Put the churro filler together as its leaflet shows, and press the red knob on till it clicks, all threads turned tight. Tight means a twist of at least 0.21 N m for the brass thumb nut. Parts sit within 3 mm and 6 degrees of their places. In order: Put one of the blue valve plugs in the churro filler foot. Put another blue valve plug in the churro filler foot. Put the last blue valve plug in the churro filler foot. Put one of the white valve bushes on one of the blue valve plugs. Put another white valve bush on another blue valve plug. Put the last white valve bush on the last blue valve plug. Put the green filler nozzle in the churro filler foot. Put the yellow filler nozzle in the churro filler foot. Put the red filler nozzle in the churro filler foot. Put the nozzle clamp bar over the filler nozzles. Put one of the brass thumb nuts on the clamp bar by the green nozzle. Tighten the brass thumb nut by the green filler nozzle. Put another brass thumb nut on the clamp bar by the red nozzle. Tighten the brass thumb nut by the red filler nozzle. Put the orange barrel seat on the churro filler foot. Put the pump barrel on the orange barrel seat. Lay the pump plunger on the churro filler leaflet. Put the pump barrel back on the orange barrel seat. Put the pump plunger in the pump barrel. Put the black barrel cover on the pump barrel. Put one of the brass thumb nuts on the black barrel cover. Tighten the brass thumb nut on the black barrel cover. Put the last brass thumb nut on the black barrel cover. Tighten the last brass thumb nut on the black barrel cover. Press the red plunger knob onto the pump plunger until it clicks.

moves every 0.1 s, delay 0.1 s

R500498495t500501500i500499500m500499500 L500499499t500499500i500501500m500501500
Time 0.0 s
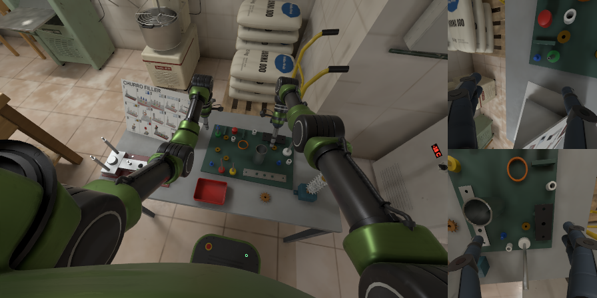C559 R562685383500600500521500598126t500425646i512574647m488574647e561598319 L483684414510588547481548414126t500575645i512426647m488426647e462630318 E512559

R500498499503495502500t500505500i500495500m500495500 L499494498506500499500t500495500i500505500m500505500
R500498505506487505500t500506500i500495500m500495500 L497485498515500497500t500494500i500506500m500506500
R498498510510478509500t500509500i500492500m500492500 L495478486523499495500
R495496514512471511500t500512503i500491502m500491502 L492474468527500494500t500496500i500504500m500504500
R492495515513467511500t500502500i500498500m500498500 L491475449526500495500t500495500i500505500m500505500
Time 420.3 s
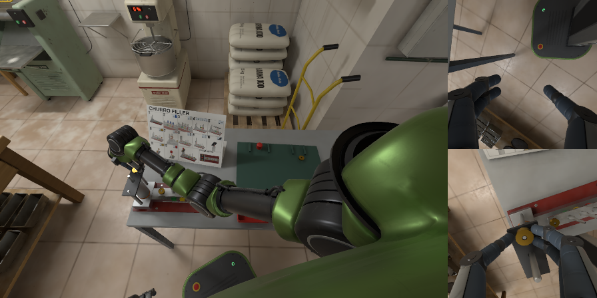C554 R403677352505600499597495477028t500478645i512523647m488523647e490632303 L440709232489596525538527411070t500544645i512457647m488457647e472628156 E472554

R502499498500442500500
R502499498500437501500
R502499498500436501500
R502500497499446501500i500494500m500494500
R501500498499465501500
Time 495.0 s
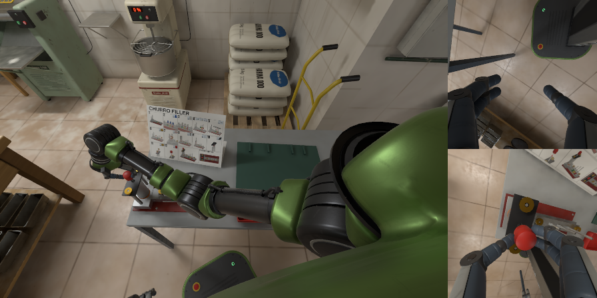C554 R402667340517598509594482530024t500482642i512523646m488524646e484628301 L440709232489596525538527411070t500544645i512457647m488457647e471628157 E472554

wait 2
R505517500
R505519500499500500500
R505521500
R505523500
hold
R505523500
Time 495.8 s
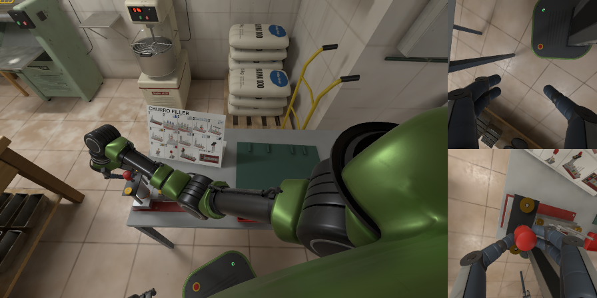C554 R402667340516598509594482530024t500482642i512523646m488524645e483628302 L440709232489596525538528412070t500544645i512457647m488457647e471629158 E472554

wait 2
R505519500
R505515500
R504511501
R503508501
R503504501
R503502501t500526488i500475491m500474491
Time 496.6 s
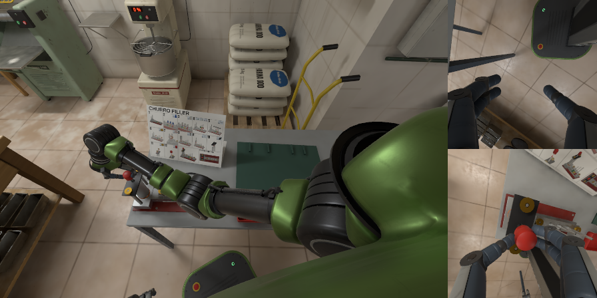C554 R402667340517598509594481530024t500482642i512523646m488524645e484628301 L440709232489596525538527411070t500544645i512457647m488457647e472628157 E472554

R502501501t500509497i500491498m500491498
Rt500499500i500501500m500501500
R502502500500500500500t500499500i500502500m500502500
Rt500498500i500503500m500503500
Rt500497500i500503500m500503500
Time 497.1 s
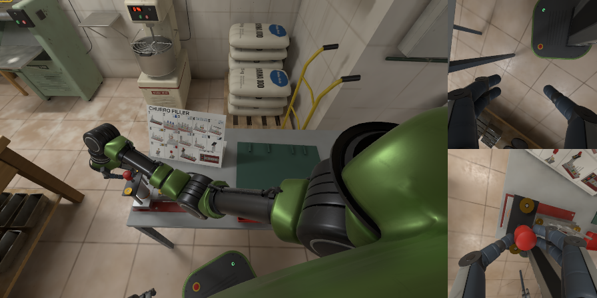C554 R403667339517598508594481530030t500480643i512526646m488527646e484628301 L440708232489596525538527411070t500544645i512457647m488457647e472628156 E472554

Rt500489501i500507500m500507500
Rt500489502m500505500
Rt500491502
hold
Rt500498501m500500501
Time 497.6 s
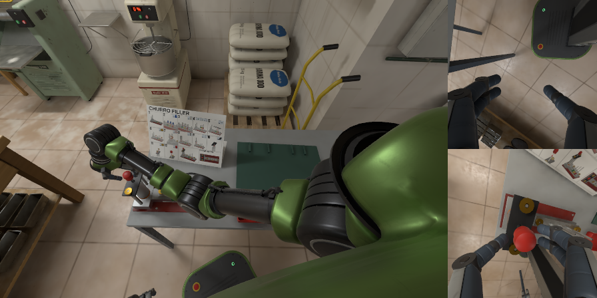C554 R403667339517598508594481530048t500467645i512533646m488533646e484628301 L440709232489596525538527411070t500544645i512457647m488457647e472628156 E472554

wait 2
R502494500
R502488500
R502478500
R504470498500500501500t500495500i500504500m500504499
R514463491498499504500t500491500i500509500m500509499
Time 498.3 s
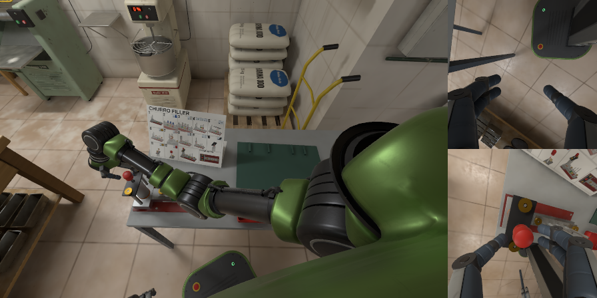C554 R403664339517598508594481530050t500466645i512533646m488533647e484627301 L440709232489596525538527411070t500544645i512457647m488457647e472628156 E472554

R526459483497499506500t500496500i500504500m500504500
R538461478495499508500t500491500i500509500m500509500
R544465478494499509500t500491500i500509500m500509500
R545473481494500508500m500508500
R541481485495501507500
